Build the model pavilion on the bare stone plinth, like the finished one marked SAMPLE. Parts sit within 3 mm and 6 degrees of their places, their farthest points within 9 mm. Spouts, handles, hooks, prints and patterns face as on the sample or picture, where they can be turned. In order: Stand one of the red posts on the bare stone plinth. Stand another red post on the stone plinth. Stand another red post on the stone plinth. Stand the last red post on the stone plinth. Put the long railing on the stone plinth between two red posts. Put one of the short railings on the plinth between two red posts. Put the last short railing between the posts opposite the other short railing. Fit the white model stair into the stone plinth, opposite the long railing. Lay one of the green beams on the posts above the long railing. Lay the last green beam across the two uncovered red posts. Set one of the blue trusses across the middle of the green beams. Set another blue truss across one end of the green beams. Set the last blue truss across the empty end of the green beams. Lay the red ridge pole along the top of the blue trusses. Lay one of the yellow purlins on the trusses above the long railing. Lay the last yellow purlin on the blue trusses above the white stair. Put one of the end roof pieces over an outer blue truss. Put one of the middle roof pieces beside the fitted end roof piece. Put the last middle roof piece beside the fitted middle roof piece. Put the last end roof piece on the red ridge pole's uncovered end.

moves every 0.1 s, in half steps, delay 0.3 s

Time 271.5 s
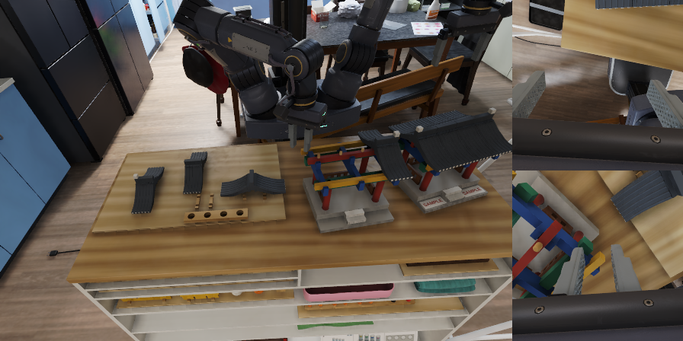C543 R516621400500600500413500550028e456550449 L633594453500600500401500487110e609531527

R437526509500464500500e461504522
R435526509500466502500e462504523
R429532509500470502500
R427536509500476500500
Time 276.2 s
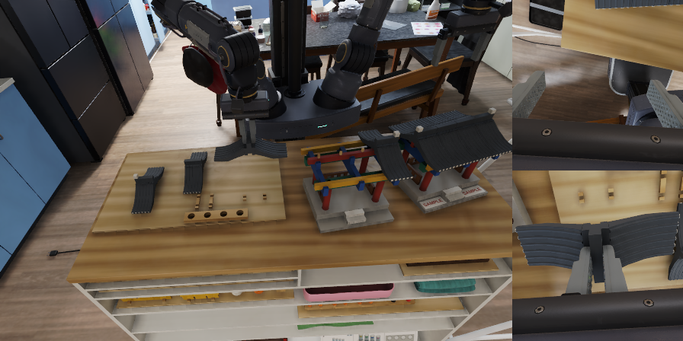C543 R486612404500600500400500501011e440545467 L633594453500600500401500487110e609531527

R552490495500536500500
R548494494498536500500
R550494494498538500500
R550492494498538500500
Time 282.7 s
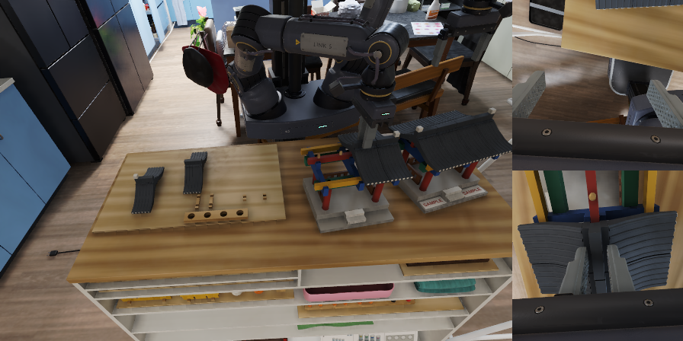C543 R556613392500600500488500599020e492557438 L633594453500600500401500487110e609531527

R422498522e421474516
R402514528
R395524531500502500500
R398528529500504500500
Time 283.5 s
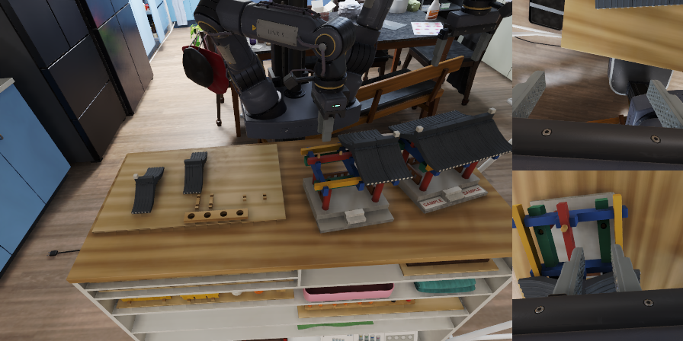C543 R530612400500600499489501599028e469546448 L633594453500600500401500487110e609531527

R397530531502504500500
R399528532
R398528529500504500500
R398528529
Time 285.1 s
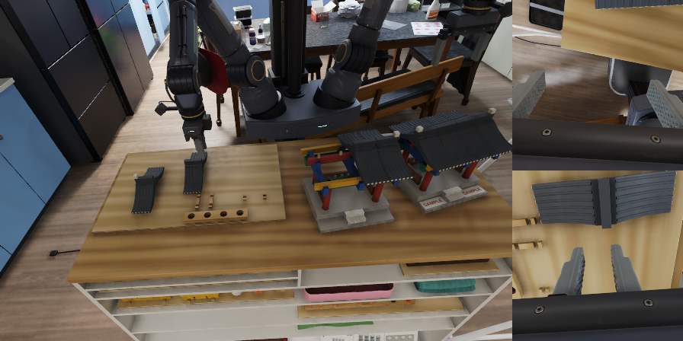C543 R444638424500600500498500600028e445535489 L633594453500600500401500487110e609531527

hold
R498500502
hold
hold
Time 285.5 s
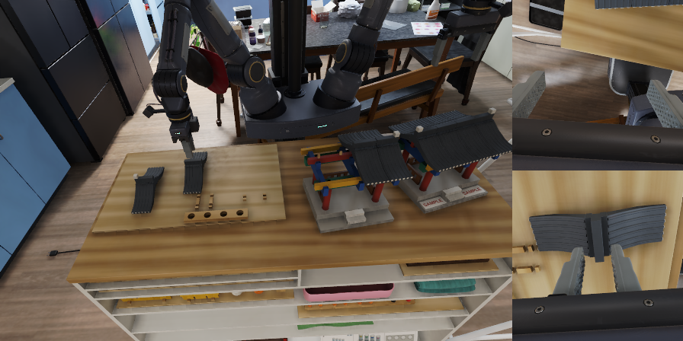C543 R436640427500600500498500600028e444535490 L633594453500600500401500487110e609531527

hold
hold
R502498502
R503498503
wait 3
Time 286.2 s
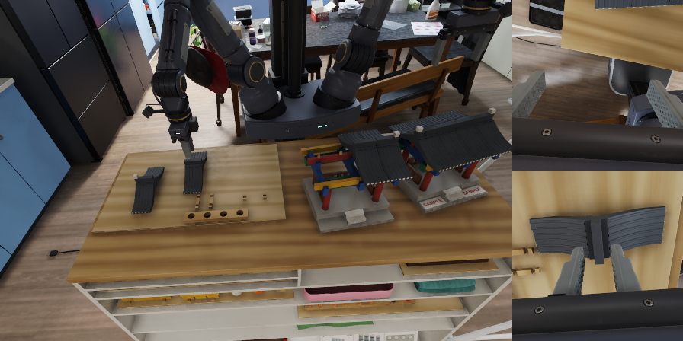C543 R436640427500600500499500600028e444535489 L633594453500600500401500487110e609531527

R500512502
R500526502
R500538502
R500540502
R500532502
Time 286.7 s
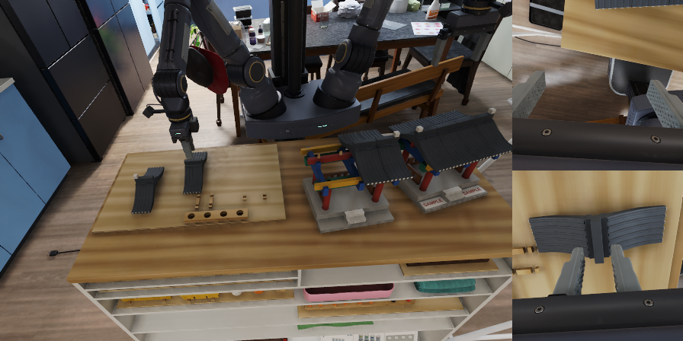C543 R436641427500600500499500600028e444536489 L633594453500600500401500487110e609531527

R500520502
hold
hold
R500498500
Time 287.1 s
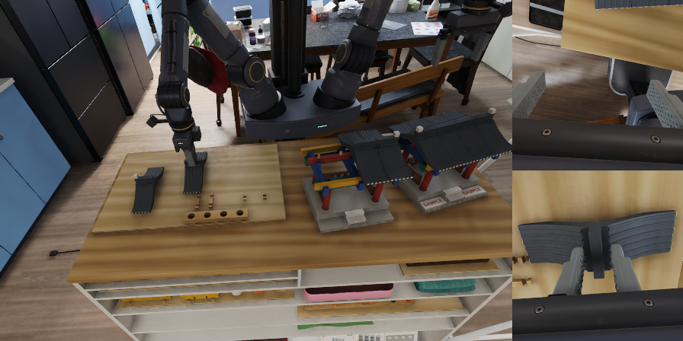C543 R436649427500600500499500600028e440538485 L633594453500600500401500487110e609531527

R500498500500500500472
hold
hold
hold
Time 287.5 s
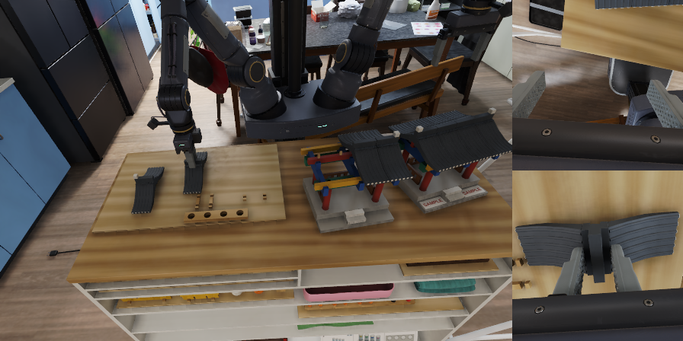C543 R436650427500600500499500600028e440539484 L633594453500600500401500487110e609531527

hold
hold
hold
hold
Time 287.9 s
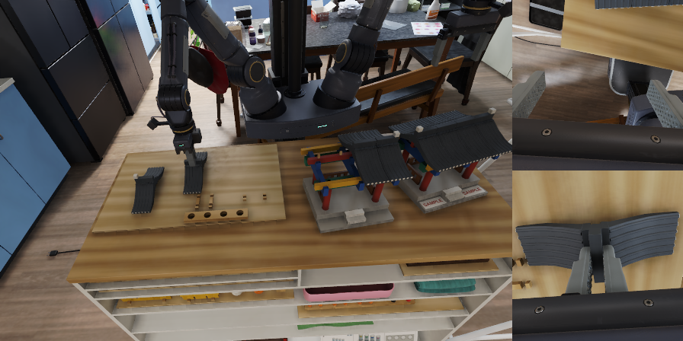C543 R436650426500600500498500600011e440539484 L633594453500600500401500487110e609531527

R500492502
R504480501
R517464495
R537454491
R559446482
R579444476500498500500
R590448472
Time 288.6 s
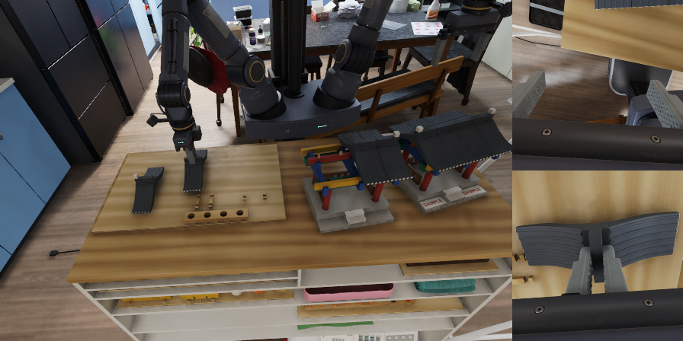C543 R437647426500600500499500600011e442537486 L632594453500600500401500487110e609531527

R592452470500496500500
R592452470
R590452472498496498500e499508475
R590452472
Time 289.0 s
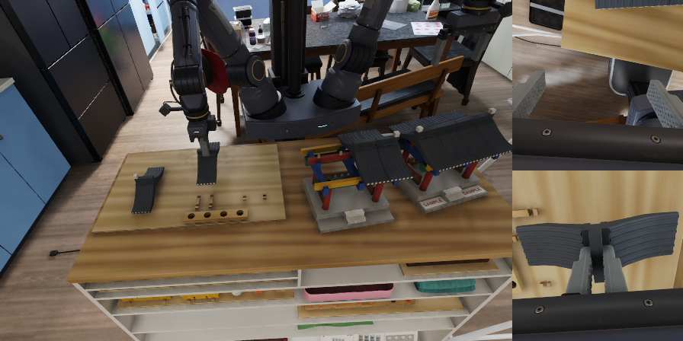C543 R453636421499600500498500600011e445535487 L633594453500600500401500487110e609531527

R590454472500496500500
R594452471500496500500
R590454470
R590452472498496500500
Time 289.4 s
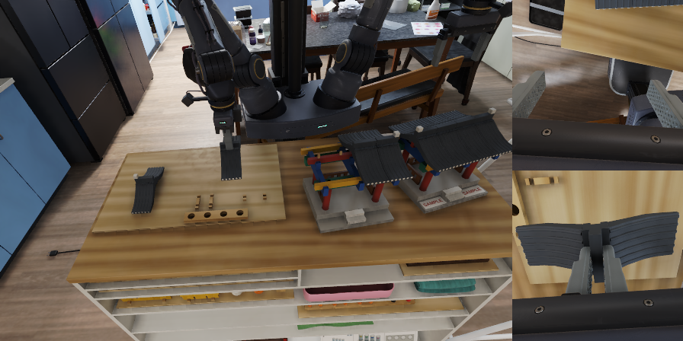C543 R472626414500600500495500600011e446536482 L633594453500600500401500487110e609531527

R590452472
R590452472500496500500
R590454470
R590454470498496498500e544522438
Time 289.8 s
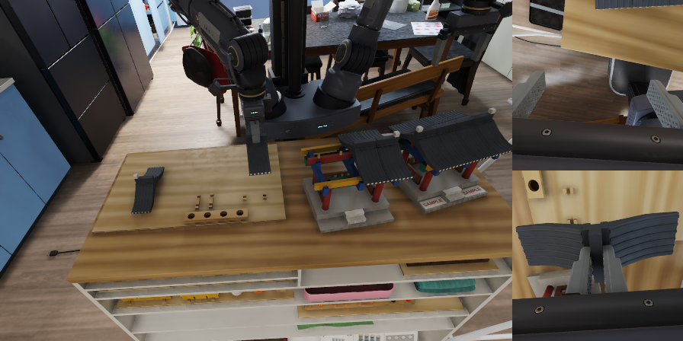C543 R494614407499600500492500600011e451540468 L633594453500600500401500487110e609531527

R592452470498496498500
R590452472
R590454472500496500500
R588466472
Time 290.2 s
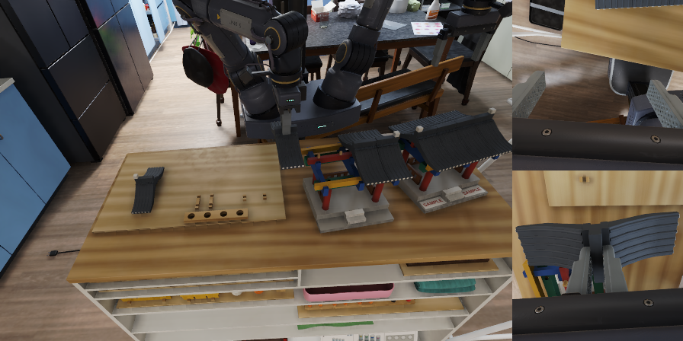C543 R511606401500600500490500599011e458543458 L633594453500600500401500487110e609531527

R583484473
R563520481
R541550488
R518558494e504520480
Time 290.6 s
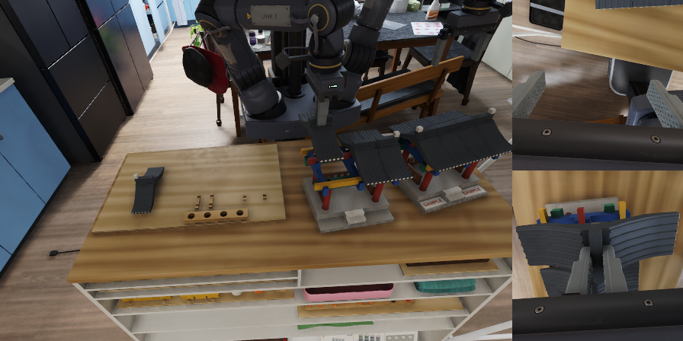C543 R531597394500600500487500599011e474547447 L633594453500600500401500487110e609531527

R502546498e491514486
R498530502e491508492
R497518503
R498508502
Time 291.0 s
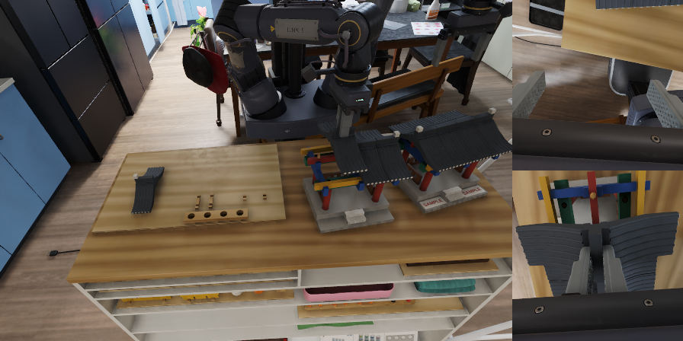C543 R541605390500600500487500599011e482552441 L633594453500600500401500487110e609531528

R498500502
hold
hold
hold
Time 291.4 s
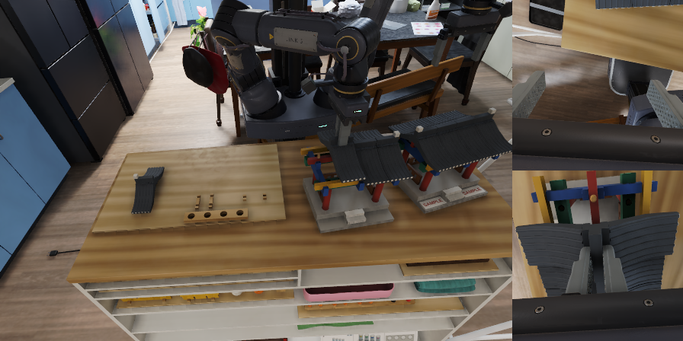C543 R541610390500600500487500599011e480553440 L633594453500600500401500487110e609531528

hold
R495498503
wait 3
R502504502
R503508503
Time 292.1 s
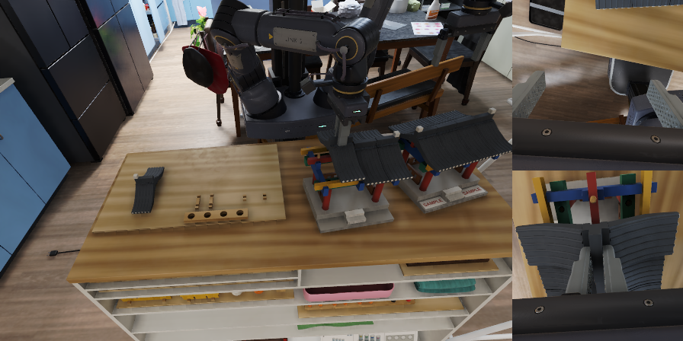C543 R541610391500600500487500599011e480553440 L633594453500600500401500487110e609531527

R503510503
R503510503
R502508502
R500506502
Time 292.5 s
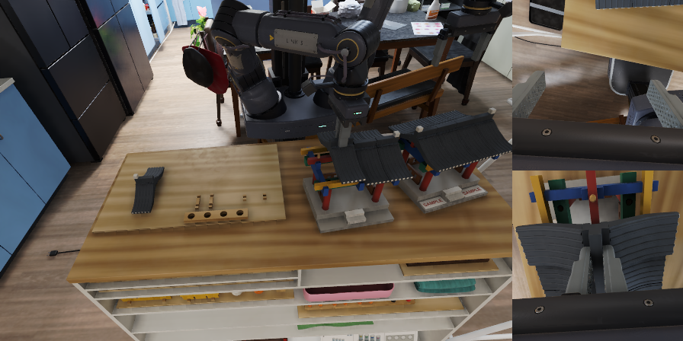C543 R542611391500600500487500599011e480553440 L633594453500600500401500487110e609531527

R498506502
R498508502
R498508502
R498508502
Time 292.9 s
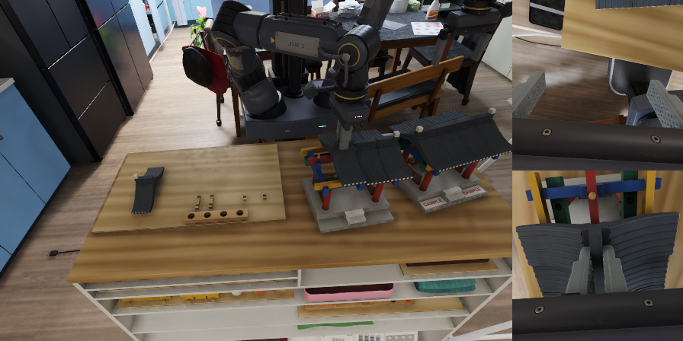C543 R542613391500600500487500599011e481554440 L633594453500600500401500487110e609531527

hold
hold
R498502502500500500510
R498500502500500500509
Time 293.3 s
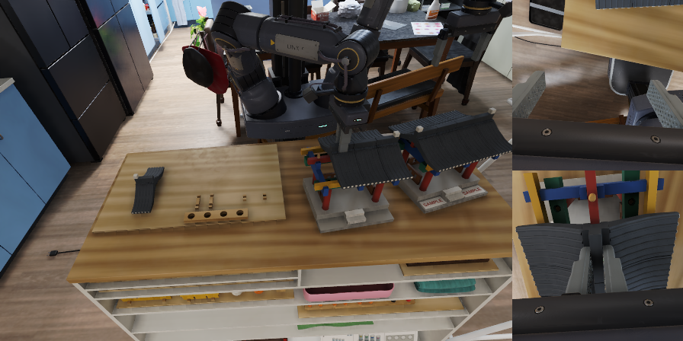C543 R542615391500600500487500599011e480554439 L633594453500600500401500487110e609531527

hold
hold
R498500502
hold
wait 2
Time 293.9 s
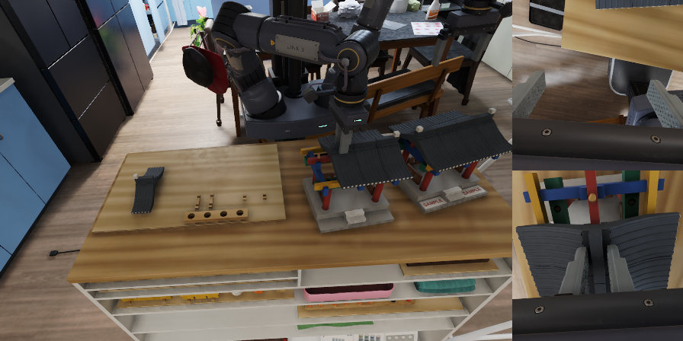C543 R542615391500600500487500599020e480554439 L633594453500600500401500487110e609531527

R498486502
R498472502
R498464502
R491466502500500500508
R468476507
R438486511e449486518
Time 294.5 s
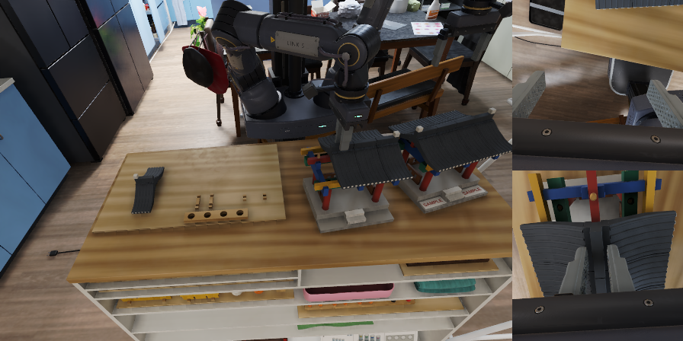C543 R542612391500600500487500599020e481554440 L633594453500600500401500487110e609531527

R411502514e427482525
R397516515500502500500e421480534
R390522516e422480541
R388524515500502500500e427484546
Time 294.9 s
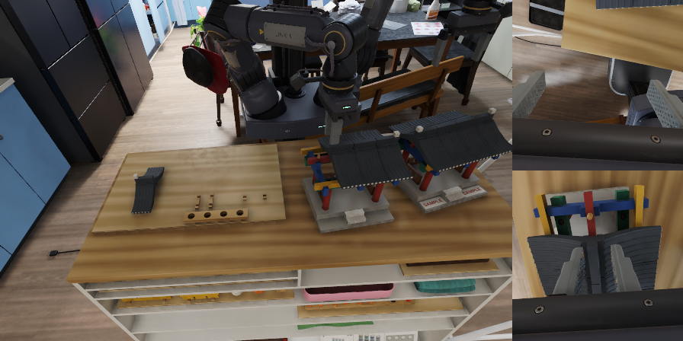C543 R533608392500600500487500599028e476551443 L633594453500600500401500487110e609531527

R392524516500504500500e437484548
R392524516e445486550
R390524516500502500500e448486550
R392524516500502500500e457488548
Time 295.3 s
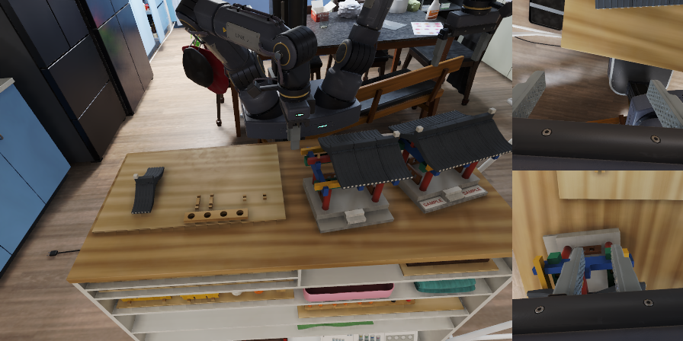C543 R510613395500600500489500599028e459547451 L633594453500600500401500487110e609531527

R390524518500504500500e463488549
R392524516e470492545
R390524516500504500500e473494541
R388526515
